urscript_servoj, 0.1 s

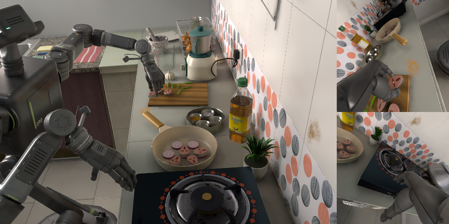R joints 69 59 -40 130 -118 101 -125, 433 -244 985, 0 0 -100, 100 0 0, 96, tips 15 -12 123, 21 106 124, 4 106 125, -13 107 122, -28 104 102. L joints 81 99 -86 102 121 -56 -58, 366 462 859, 0 0 -100, -65 76 0, 20, tips 15 -21 124, 15 -69 126, 6 -43 71, -10 -41 63, -22 -40 56. Torso joints 225. Base. Camera 763 -859 1631, -21 81 -54, 98 20 -7
servoj([1.2120, 1.0229, -0.7034, 2.2758, -2.0521, 1.7557, -2.1733]) # right
rq_move(0) # right
set_thumb([0.015, -0.012, 0.123]) # right
set_index([0.021, 0.106, 0.124]) # right
set_middle([0.004, 0.106, 0.125]) # right
set_ring([-0.013, 0.107, 0.122]) # right
set_little([-0.028, 0.104, 0.102]) # right
servoj([1.4169, 1.7245, -1.4924, 1.7878, 2.1165, -0.9781, -1.0174]) # left
rq_move(201) # left
set_thumb([0.015, -0.021, 0.124]) # left
set_index([0.015, -0.069, 0.126]) # left
set_middle([0.006, -0.043, 0.071]) # left
set_ring([-0.010, -0.041, 0.063]) # left
set_little([-0.022, -0.040, 0.056]) # left
set_torso([0.225])
set_base([0.000, 0.000, 0.0000])

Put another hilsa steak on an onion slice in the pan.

servoj([1.4183, 1.7253, -1.4878, 1.7880, 2.1162, -0.9846, -1.0133]) # left
rq_move(240) # left
set_thumb([0.015, -0.026, 0.124]) # left
set_index([0.016, -0.065, 0.125]) # left
set_little([-0.021, -0.040, 0.056]) # left
